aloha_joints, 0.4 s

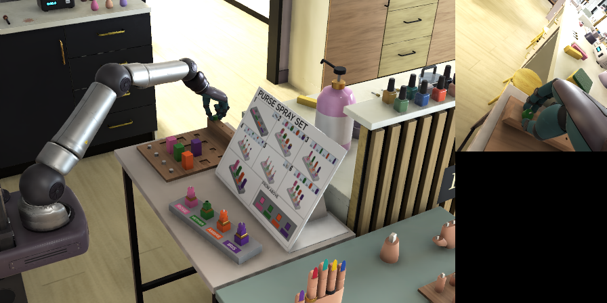R joints -30 57 0 47 -25 46 43, 724 334 69, 0 0 -100, 100 0 0, 14, tips 15 34 124, 24 61 126, 6 65 126, -10 40 65, -21 39 59. Torso joints 558. Base. Camera -84 -1344 1033, 39 76 -51, 89 -45 1
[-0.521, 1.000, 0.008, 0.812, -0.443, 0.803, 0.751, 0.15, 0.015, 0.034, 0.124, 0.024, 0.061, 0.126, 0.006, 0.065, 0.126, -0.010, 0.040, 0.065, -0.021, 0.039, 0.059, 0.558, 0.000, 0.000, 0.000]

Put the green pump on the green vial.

[-0.521, 0.992, 0.012, 0.802, -0.439, 0.821, 0.743, 0.00, 0.017, 0.052, 0.118, 0.022, 0.051, 0.123, 0.006, 0.052, 0.121, -0.010, 0.040, 0.061, -0.020, 0.040, 0.055, 0.558, 0.000, 0.000, 0.000]
